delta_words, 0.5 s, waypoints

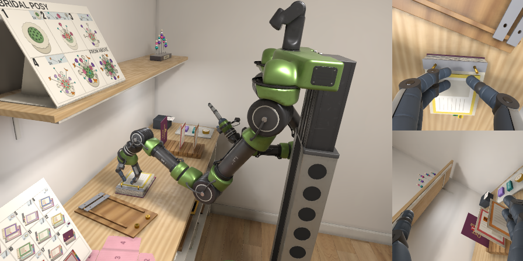R 132 468 1452, -41 -17 90, 43 83 35, 126, tips 0 -81 142, 12 79 143, -12 79 143. L -259 684 1120, 2 100 8, -98 0 21, 24, tips 0 23 146, 12 -19 147, -12 -18 146. Base. Camera 760, 2 36 93, 100 -6 0

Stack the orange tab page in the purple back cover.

R right 0 tipaway 0i500500500m500500500 L right 5 up 35 away 5 tipaway 0 close 3t500498499i500500500m500500500 B500499500
